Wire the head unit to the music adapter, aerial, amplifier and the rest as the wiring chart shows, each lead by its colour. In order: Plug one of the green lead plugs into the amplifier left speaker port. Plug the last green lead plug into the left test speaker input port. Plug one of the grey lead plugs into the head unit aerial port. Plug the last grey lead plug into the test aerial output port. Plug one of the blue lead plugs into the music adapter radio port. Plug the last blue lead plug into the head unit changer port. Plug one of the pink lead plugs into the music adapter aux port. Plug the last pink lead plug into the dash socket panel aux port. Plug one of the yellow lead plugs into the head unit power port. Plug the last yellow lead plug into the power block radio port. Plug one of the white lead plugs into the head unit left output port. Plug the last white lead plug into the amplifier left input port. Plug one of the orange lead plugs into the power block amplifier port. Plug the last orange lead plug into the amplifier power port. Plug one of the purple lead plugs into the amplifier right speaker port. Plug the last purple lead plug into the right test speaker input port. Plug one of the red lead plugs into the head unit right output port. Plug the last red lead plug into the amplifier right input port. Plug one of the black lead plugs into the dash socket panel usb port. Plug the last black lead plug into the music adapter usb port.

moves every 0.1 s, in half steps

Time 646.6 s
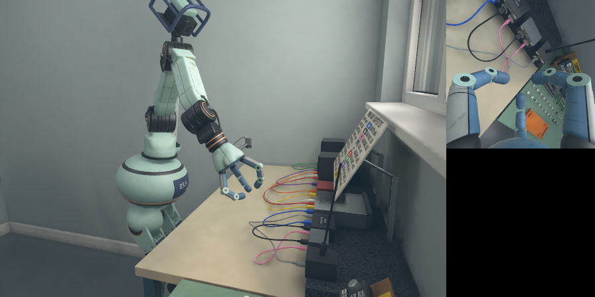C512 R517575446555581479500475403039t500472633i524514632m476514633e460478529

done
